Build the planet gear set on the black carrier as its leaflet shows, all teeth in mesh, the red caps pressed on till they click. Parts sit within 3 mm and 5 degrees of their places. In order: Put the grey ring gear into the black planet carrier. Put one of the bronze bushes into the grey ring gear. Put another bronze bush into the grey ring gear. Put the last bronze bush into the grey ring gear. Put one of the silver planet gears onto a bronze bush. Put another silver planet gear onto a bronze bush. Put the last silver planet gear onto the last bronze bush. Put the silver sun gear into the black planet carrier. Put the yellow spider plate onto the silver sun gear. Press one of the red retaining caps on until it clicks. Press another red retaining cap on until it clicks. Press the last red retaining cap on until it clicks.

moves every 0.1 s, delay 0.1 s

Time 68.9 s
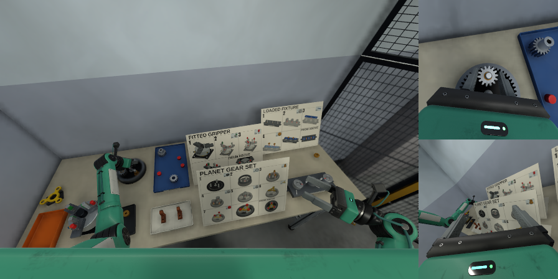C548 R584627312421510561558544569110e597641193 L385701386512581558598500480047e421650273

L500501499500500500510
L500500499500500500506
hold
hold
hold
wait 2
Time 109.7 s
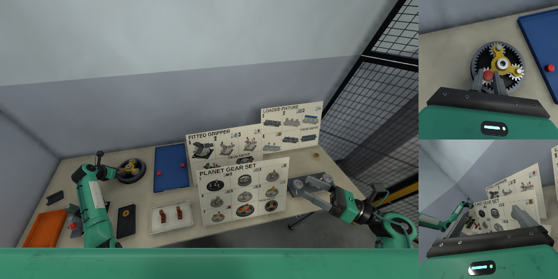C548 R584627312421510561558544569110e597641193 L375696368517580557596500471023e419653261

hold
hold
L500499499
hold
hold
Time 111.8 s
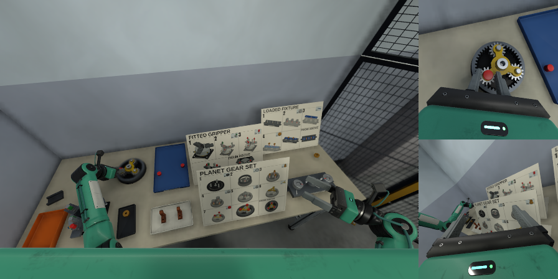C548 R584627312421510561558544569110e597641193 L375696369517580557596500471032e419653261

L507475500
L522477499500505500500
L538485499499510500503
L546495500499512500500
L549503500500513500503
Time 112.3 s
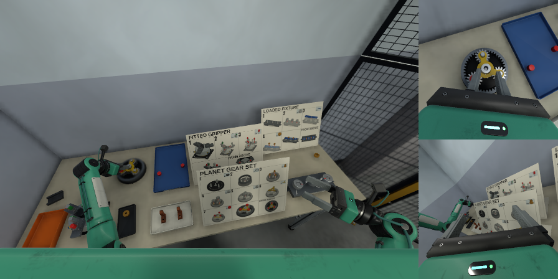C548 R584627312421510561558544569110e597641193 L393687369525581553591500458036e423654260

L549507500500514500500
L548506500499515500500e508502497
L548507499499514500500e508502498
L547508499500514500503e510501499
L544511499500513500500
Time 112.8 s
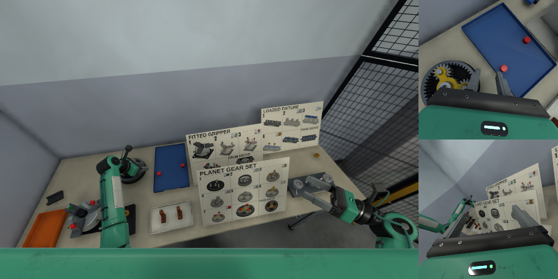C548 R584627312421510561558544569110e597641193 L417691369536581545578500437039e430656258

L540516499499512500500
L525521499
L511522499
L502514498
hold
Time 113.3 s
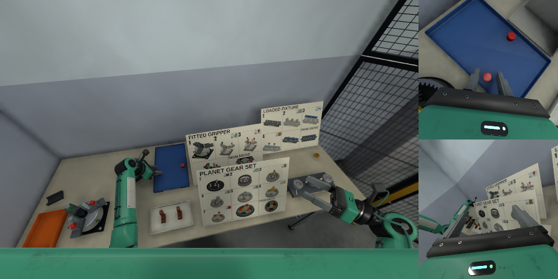C548 R583627312421510561558544569110e597641193 L429701369541582540571500429039e433656258

L499499499
hold
L500500500500501500494
L500506499
L500511498
L500512498
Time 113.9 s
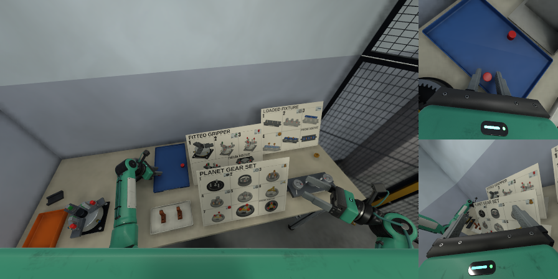C548 R583627312421510561558544569110e597641193 L429704369541582540570500429033e433656258

L500511499
hold
L499501499
L499499499501500500467
hold
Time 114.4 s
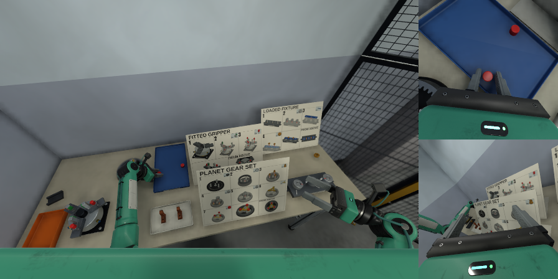C548 R583627312421510561558544569110e597641193 L429707369541582540570500429033e433656258

hold
hold
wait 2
L497486500
L491472501500499500500
L476470504500495500500
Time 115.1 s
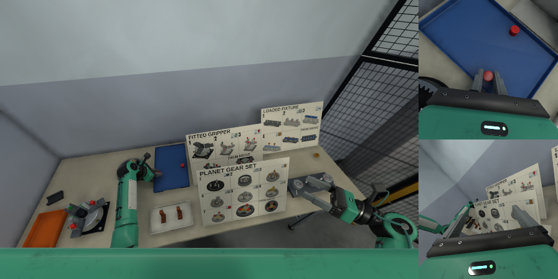C548 R583627312421510561558544569110e597641193 L428703369541582541570501429023e433656258

L462474507500490499500
L453478510500488499500
L451482510500488500500e480495513
L451484510500488500500
L451484510500488500500
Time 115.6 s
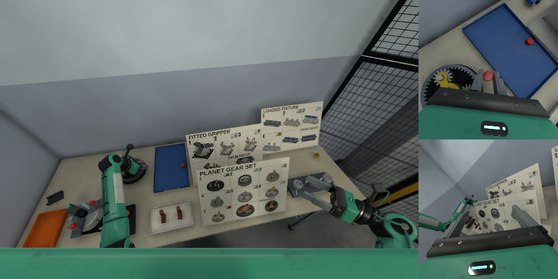C548 R584627312421510561558544569110e597641193 L406691374533582547582500443023e424653264

L450485509500487500500
L453489509500488501500
L466503506500492501500
L482515503
L493513500
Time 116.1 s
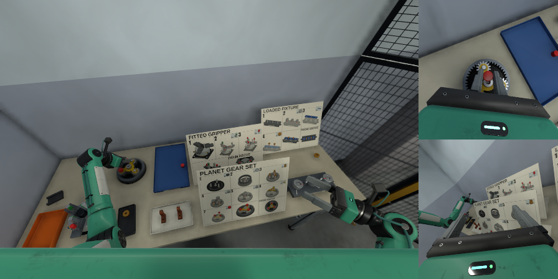C548 R584627312421510561558544569110e597641193 L383688379524582553592499460023e417650271

hold
hold
hold
L504500506
L506501514
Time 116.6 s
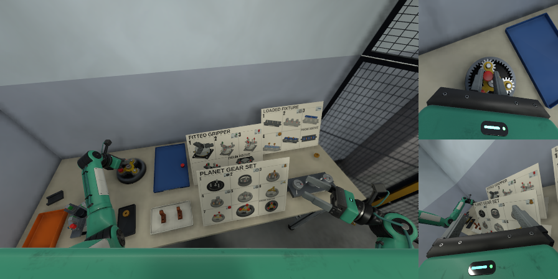C548 R584627312421510561558544569110e597641193 L382690379523582553592500460023e417650272

L507502516
L506504513
L503505507
L501506501
L500507498
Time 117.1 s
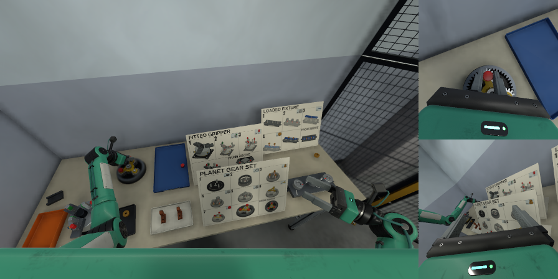C548 R584627312421510561558544569110e597641193 L385693386523582553592500460023e418648276

L500506498
L500503499
hold
L500500499
hold
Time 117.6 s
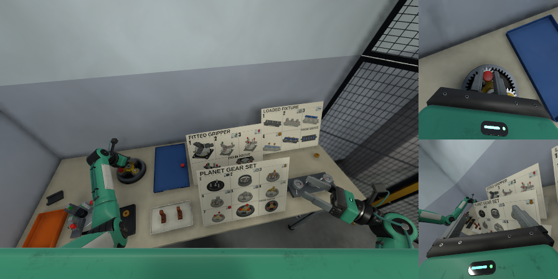C548 R584627312421510561558544569110e597641193 L386695386523582553592500460023e418648276

hold
L499502499
L499506499
L500507499
L500509499500499500500
hold
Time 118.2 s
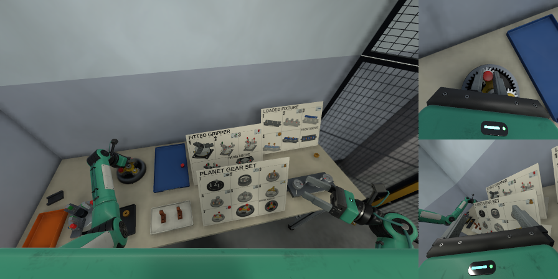C548 R583627312421510561558544569110e596641193 L385696386523581554592500460023e418648277

hold
hold
L500503499
L500498498
L500497498
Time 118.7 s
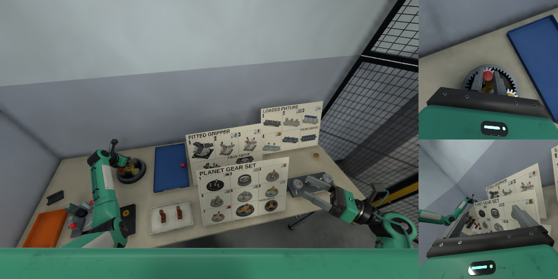C548 R584627312421510561558544569110e597641193 L385696386523581553592500460023e418648276

hold
hold
hold
L500498499
hold
hold
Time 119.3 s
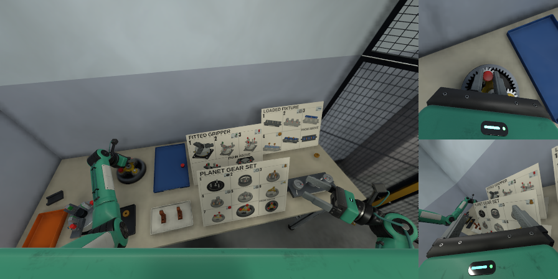C548 R584627312421510561558544569110e597641193 L385696386523581553592500461023e418648276

hold
L500499499
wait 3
L500499499500500500510
L500498499500500500509
L500497499
hold
hold
